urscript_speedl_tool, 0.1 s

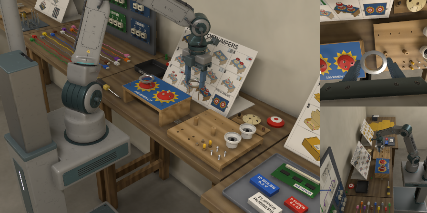R 141 662 1244, -1 100 -1, 65 0 -76, 64. Base. Camera 821, 1 53 85, 100 -1 0

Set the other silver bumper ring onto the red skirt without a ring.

speedl(in_tool([-0.081, -0.209, 0.004, 0.00, 0.00, 0.00]), a=5)
rq_move(116)
set_base([0.000, 0.000, 0.00])
